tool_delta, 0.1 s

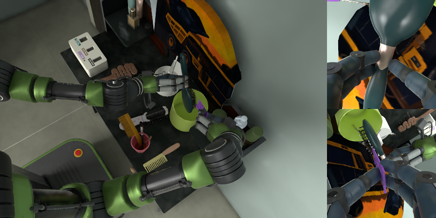R 179 718 275, -26 66 70, -96 -28 -9, 0, tips 0 -8 145, 12 6 147, -12 6 146. L 125 787 428, 99 0 17, -12 70 70, 13, tips 0 18 145, 12 -10 145, -12 -16 147. Base. Camera 1030, 7 92 38, 100 -8 0

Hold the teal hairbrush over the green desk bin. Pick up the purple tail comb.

R498490505500500500500t500520490i500481490m500483492 L499499501500501499487t500479490i500511495m500521490 B500500500
